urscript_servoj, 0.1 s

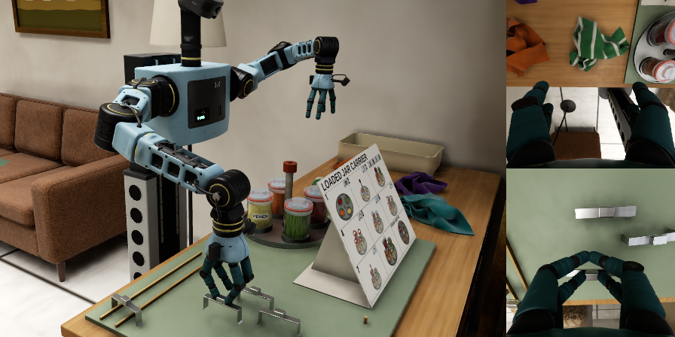R joints 86 63 -102 67 94 -75 6, 516 -475 80, 0 0 -100, 100 -3 0, 0, tips 19 -7 128, 19 4 126, -19 18 131, -19 -15 131. L joints 165 75 -144 121 114 -99 130, 363 324 310, 0 0 -100, 0 -100 0, 112, tips 19 66 131, 19 -66 131, -19 -66 131, -19 66 131. Torso joints 705. Base. Camera 973 -1160 611, -48 82 -31, 86 52 3
servoj([1.5047, 1.1002, -1.7797, 1.1758, 1.6482, -1.3067, 0.1032]) # right
rq_move(255) # right
set_thumb([0.019, -0.007, 0.128]) # right
set_index([0.019, 0.004, 0.126]) # right
set_middle([-0.019, 0.018, 0.131]) # right
set_ring([-0.019, -0.015, 0.131]) # right
servoj([2.8805, 1.3024, -2.5150, 2.1175, 1.9818, -1.7258, 2.2677]) # left
rq_move(0) # left
set_thumb([0.019, 0.066, 0.131]) # left
set_index([0.019, -0.066, 0.131]) # left
set_middle([-0.019, -0.066, 0.131]) # left
set_ring([-0.019, 0.066, 0.131]) # left
set_torso([0.705])
set_base([0.000, 0.000, 0.0000])

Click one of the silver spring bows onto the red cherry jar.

servoj([1.4921, 1.0962, -1.7797, 1.1711, 1.6483, -1.2959, 0.1024]) # right
rq_move(242) # right
set_thumb([0.019, -0.012, 0.130]) # right
set_index([0.019, 0.010, 0.129]) # right
set_middle([-0.019, 0.014, 0.130]) # right
set_ring([-0.019, -0.010, 0.130]) # right
set_base([0.000, 0.000, -0.0001])
